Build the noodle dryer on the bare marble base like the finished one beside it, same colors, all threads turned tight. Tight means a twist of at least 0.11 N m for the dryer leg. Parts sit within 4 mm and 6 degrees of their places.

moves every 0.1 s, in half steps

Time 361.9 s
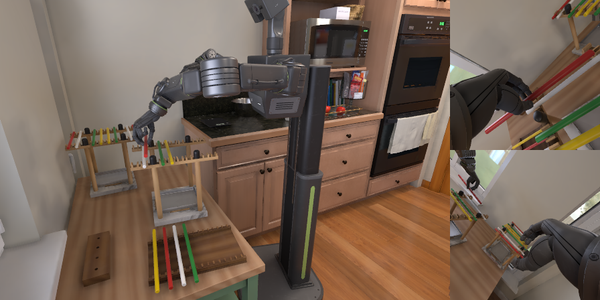C521 R448532598470592476428461443039t512513605i520564606m505565606r492534556l482533550e539537643 L428572463499600499595501530007t512470604i520450605m505450605r491465547l482465543e495514414

L405532586502500499500
L430538562
L456540540
L480530517
hold
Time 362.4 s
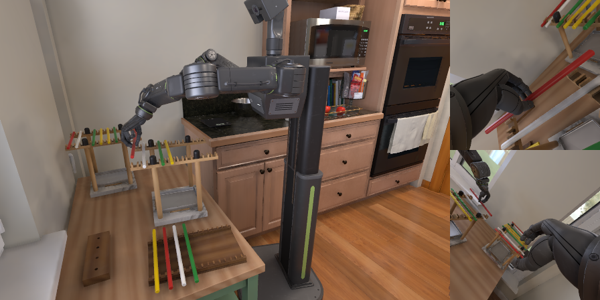C521 R448532598470592476428461443039t512513605i520564606m505565606r492534556l482533550e538537643 L410579479501600499595499531007t512470604i520450605m505450605r491465547l482465543e484518431

L500506497
hold
hold
hold
hold
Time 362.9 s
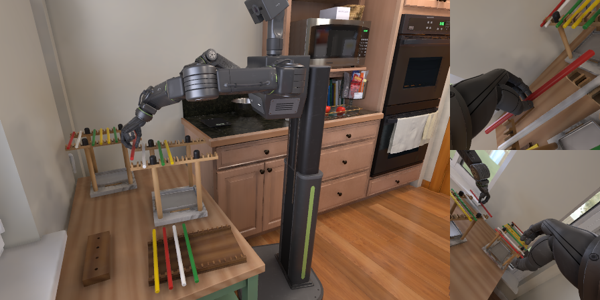C521 R448532598470592476428461443039t512513605i520564606m505565606r492534556l482533550e538537643 L410580479500600500595500531007t512470604i520450605m505450605r491465547l482465543e483519431

L505510496501498502500
L505520496
L505530496503496500500
L503532497
L504532499
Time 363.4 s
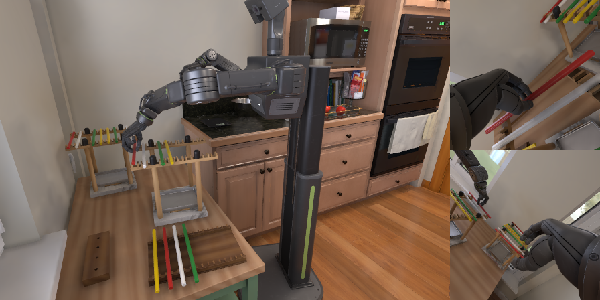C521 R448532598470592476428461443039t512513605i520564606m505565606r492534556l482533550e538537643 L410585479500600501595500532007t512470604i520450605m505450605r491465547l482465543e483522431

L504528499
L504518499
hold
hold
hold
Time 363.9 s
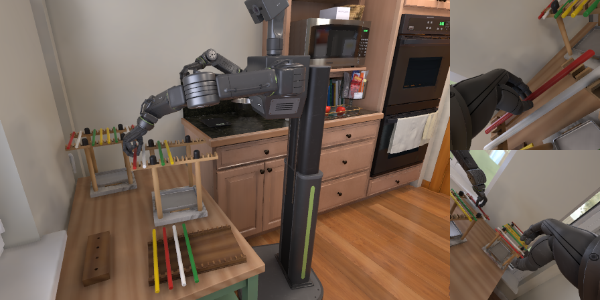C521 R448532598470592476428461443039t512513605i520564606m505565606r492534556l482533550e538537643 L410589479500600501595500533007t512470604i520450605m505450605r491465547l482465543e483524432

Lt500494498i499504499m500504499
L502498499t500501500i500501500m500501500
Li500499500m500499500
L502496499t500501500i500498500m500498500
L503480497t500501500i500497500m500497500e498484501
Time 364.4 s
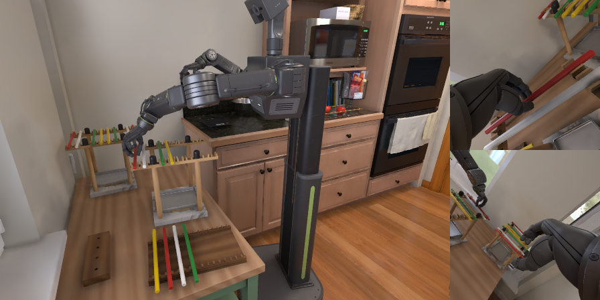C521 R448532598470592476428461443039t512513605i520564606m505565606r492534556l482533550e538537643 L410588479500600501595499533011t512472604i520449605m506449605r491465547l482465543e483524432

L505462493t500502500i500497500m500497500
L521444472498500501500t500505500i500496500m500496500r500501503l500501502
L539436444l501502503
L561442409498500504500t501503500r500502504l500502505
L576454383498502504500i500499500r500500505e580468390
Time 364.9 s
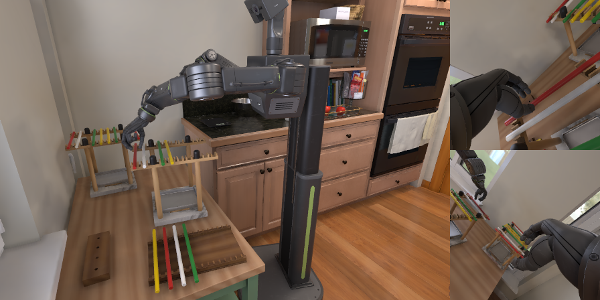C521 R448532599470592476428461443039t512513605i520564606m505565606r492534556l482533550e539537643 L415578471499600500595501533020t512477604i520445605m506444605r491466551l482467546e488517422

L588464368500502506500r500500504l500500503e599474385
L591474366498502504500e614484387
L596490369498502504500r500500502l501500501e623500398
L598512375497502505500e629510411
Re501496502 L599546388497500505500l500500501
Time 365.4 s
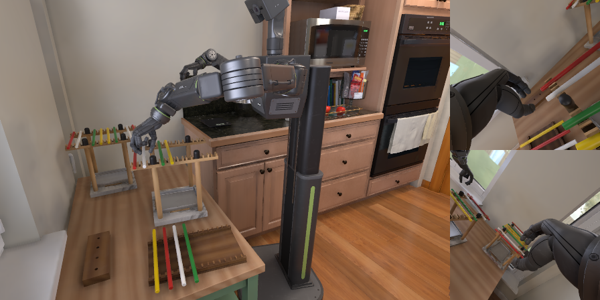C521 R448532598470592476428461443039t512513605i520564606m505565606r492534556l482533550e538537643 L434574443494600499595506531021t513477604i520444605m506444605r491466555l482467549e513515398

L599576403497500505500l500500501
L594604423497502505500
L590620437497502505500
L583628446498502507500
L579632451
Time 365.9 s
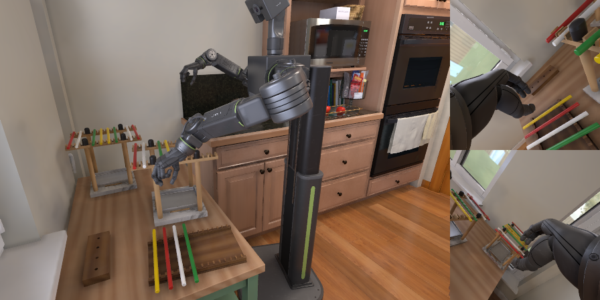C521 R448532598470592476428461443039t512513605i520564606m505565606r492534556l482533550e539536643 L454595426489599497595511530021t513477604i520444605m506444605r491466556l482467550e535524389

L573638454498502504500
L567640459498502504500
L555640466497502505500e494548508
L545632475
L528610484
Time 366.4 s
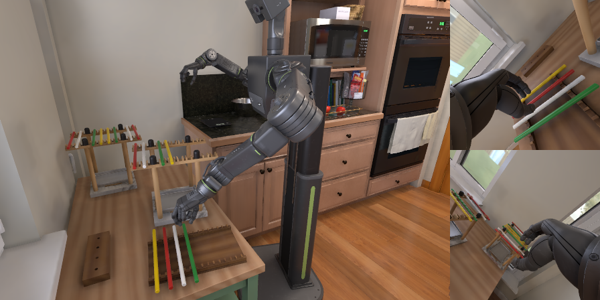C521 R448532598470592476428461443039t512513605i520564606m505565606r492534556l482533550e539536643 L467626417486599495595515529021t513477604i520444605m506444605r491466556l482467550e538535390

L516580491500500503500
L507544496
L503518500
hold
hold
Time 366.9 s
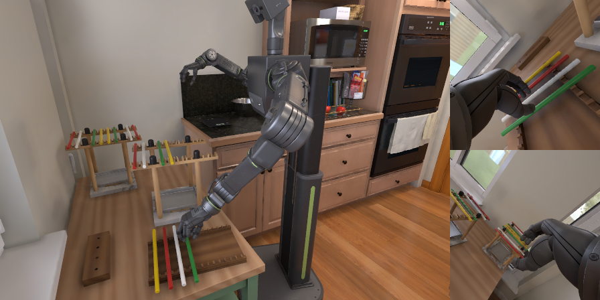C521 R448532598470592476428461443039t512513605i520564606m505565606r492534556l482533550e539536643 L469637416485599495594516529021t513477604i520444605m506444605r491466556l482467550e535540392

hold
L500512500
L499526498
L497540500
L496544498
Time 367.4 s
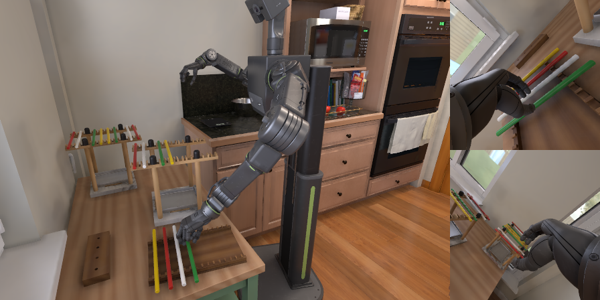C521 R448532598470592476428461443039t512513605i520564606m505565606r492534556l482533550e539536643 L468642416485599495594516529021t513477604i520444605m506444605r491466556l482467550e534543393

L497542500
L499536498e480520514
L502522499
hold
hold
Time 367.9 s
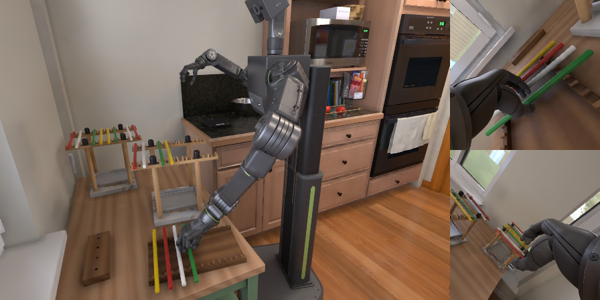C521 R448532598470592476428461443039t512513605i520564606m505565606r492534556l482533550e539536643 L468648416485599495594516529021t513477604i520444605m506444605r491466556l482467550e530547396

hold
L502500499t500498500i500503500m500503500
Lt500495500i500505500m500505500
L500502500i500505500m500505500
Lt500496500i500505500m500506500
Lt500496500i500505500m500506500
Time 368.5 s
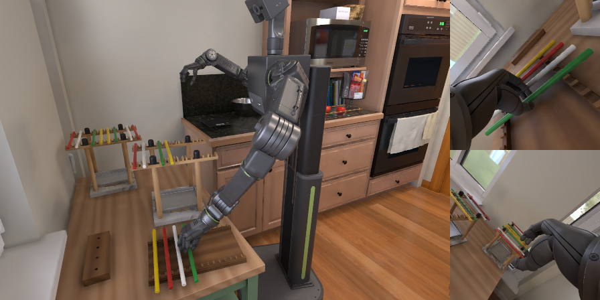C521 R448532598470592476428461443039t512513605i520564606m505565606r492534556l482533550e539536643 L468648416485599495594516529011t513473604i520449605m506450606r491466556l482467550e530547396

Lt500499500i500506500m500503500
Lt500497499i500502499m499502499
L503496500t501491497i499503498m499504497r500500498l500500499
L503480500t501485495i498505498m499506497l501500498
L502458499t502484495i498506498m500507497r500500497
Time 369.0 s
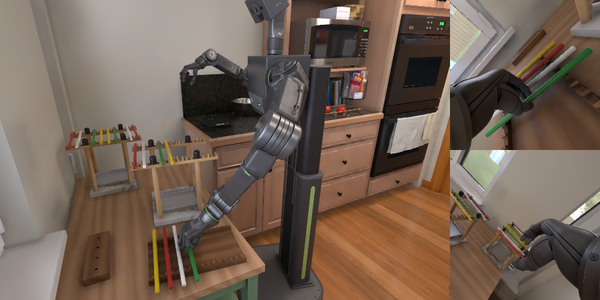C521 R448532598470592476428461443039t512513605i520564606m505565606r492534556l482533550e539536643 L468646416485599495594516529008t513472604i520451606m505452605r491466554l482467549e531547395

L502426499500500497500i499507498l501500498
L500396500502500496500t501486495i499508497r500500498l501500498
L501368502502500493500r500500498l500500498e551420467
L500348500504500492500r500500498l500500498e562418471
L500338503504500489500e567424477
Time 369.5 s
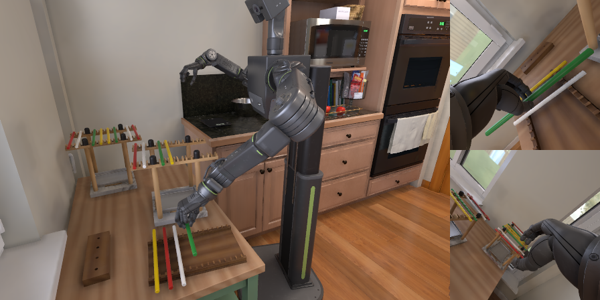C521 R448532598470592476428461443039t512513605i520564606m505565606r492534556l482533550e539536643 L468621415489599496595512529007t513471604i520452605m506452605r492467551l482467546e540533389

L500336506505500488500r500500498l500500498e570434483
L498336513505500488500
L495338522505500488500
L491342539505500488500r500499498l500499499
L487350558506500485500
